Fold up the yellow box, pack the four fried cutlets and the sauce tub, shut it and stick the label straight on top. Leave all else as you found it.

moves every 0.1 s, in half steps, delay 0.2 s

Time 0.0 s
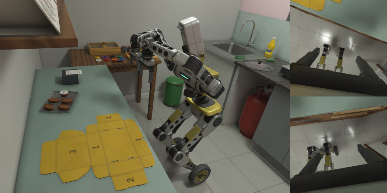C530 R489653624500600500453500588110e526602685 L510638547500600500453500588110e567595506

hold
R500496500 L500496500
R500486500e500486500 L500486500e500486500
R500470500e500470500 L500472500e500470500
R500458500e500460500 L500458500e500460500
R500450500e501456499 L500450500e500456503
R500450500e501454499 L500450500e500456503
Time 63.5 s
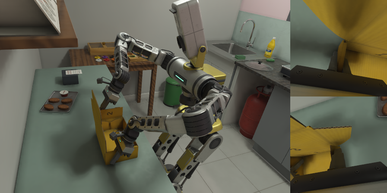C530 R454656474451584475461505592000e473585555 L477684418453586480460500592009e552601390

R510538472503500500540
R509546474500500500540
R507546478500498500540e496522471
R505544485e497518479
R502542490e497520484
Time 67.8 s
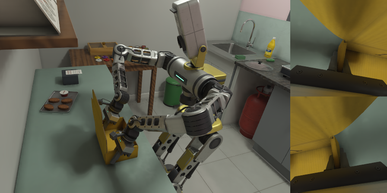C530 R455684471452585480460500592010e470600543 L477684418453586480460500592009e552601390

L499486501
R500496500500500503500
R501494501 L501496499500500500500
R512474508501500499500e504478507 L514478504500500497500
R526448514502500496500e507458517 L526454509502500496500e520466496
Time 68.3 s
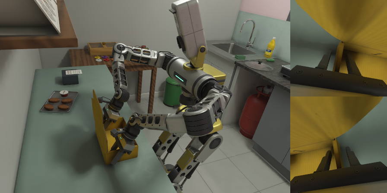C530 R455681471452585479460500591044e470598545 L477681419451585479460500592044e553600390

R544420522502500493500e511442530 L543426513502500493500e537448494
R553404536504502489500e516436545 L559406512505500490500e557444486
R547420571504512483500e518450572 L576410492518502487500e597464470
R533446604503524479500e518470599 L585426470532504485500
R527464621503530476500e523488616 L592438456541506483500
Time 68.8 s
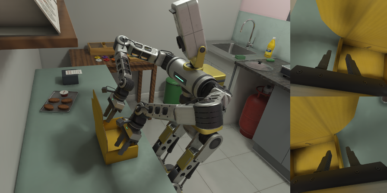C530 R463665477456588480460500592044e472587551 L486666421455587481460500592044e561590388

R525466628503532473500e532500621 L595440450544506483500
R525468630503534473500e543510627 L595440448546506483500
R525468630504534475500e552520622 L588442451545506484500
R526468629504534475500e561532617 L556464469529506490500
R525466628503534473500 L520488490
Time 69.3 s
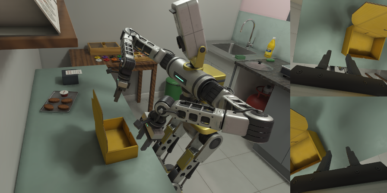C530 R470652508472596492486504599044e480583583 L511647411468593516462472588044e597595381

R525468628503534473500
R525470619504530475500 L499500499
R518480575504518483500
R505494527502508493500
hold
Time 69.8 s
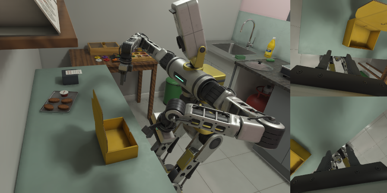C530 R477643541493600500516502599044e497597611 L518642407472592528463462585044e605599381

hold
hold
hold
B500500503
B500500512
B500500525
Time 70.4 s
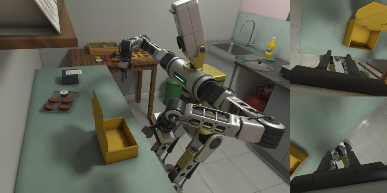C530 R477643545496600501520500598044e499599613 L518642407472592528463463585044e604599381

L501502499 B500500539
B500500551
R500500497 L501500499 B500500560
L501500499 B500500567
L501500499500498500500 B500500572
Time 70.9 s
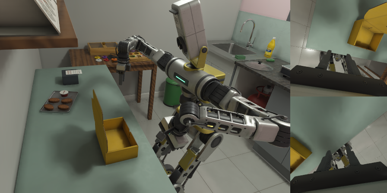C530 R474643534496600500509500600044e488599604 L530643401469592525454463581044e619599385

B500500574
B500500574
R500500500500498500500 B500500572
B500500567
R500500500500500500500 B500500560
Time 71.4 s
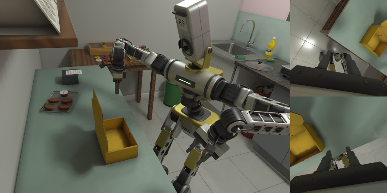C530 R471643505496600499482500598044e466599576 L561643392464592516434463565044e651600400

B500500550
L499500501 B500500539
R500500503 B500500526
B500500512
R499500501 L497500500500502500500
